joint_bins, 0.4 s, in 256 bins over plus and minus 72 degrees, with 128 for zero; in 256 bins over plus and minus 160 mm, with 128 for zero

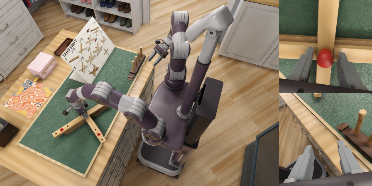R joints 69 6 45 106 -138 -70 -162, 258 -310 151, 40 71 -58, 87 -50 -1, 46. L joints 1 36 21 75 0 47 -128, 530 196 90, 0 0 -100, 80 -60 0, 46. Torso joints 767. Base. Camera -36 528 1214, 22 -46 -86, -92 -39 -3

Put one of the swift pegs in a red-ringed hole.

128 128 128 128 128 128 128 125 128 122 125 129 128 136 128 97 128 128 128 128
